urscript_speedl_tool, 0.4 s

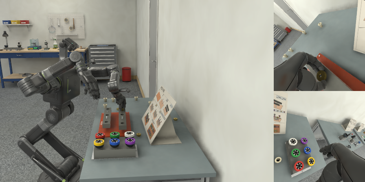R -256 385 1347, 0 100 0, 72 0 -70, 96, tips 15 -12 123, 21 106 124, 4 106 125, -13 107 122, -28 104 102. L -116 614 1765, 0 100 0, -32 0 -95, 24, tips 15 -27 125, 24 -66 126, 7 -67 126, -10 -40 66, -21 -39 60. Base. Camera 706, 0 26 97, 100 1 0

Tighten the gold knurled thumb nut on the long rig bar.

speedl(in_tool([-0.001, -0.001, 0.000, 0.00, 0.00, 0.00]), a=5) # right
rq_move(0) # right
set_thumb([0.000, 0.000, 0.000]) # right
set_index([0.000, 0.000, 0.000]) # right
set_middle([0.000, 0.000, 0.000]) # right
set_ring([0.000, 0.000, 0.000]) # right
set_little([0.000, 0.000, 0.000]) # right
speedl(in_tool([-0.001, 0.001, 0.002, 0.00, -0.01, 1.91]), a=5) # left
rq_move(237) # left
set_thumb([0.006, -0.060, -0.022]) # left
set_index([-0.004, 0.034, -0.008]) # left
set_middle([0.000, 0.030, -0.010]) # left
set_ring([0.000, 0.000, -0.010]) # left
set_little([0.002, -0.001, -0.010]) # left
set_base([0.000, 0.000, 0.000])
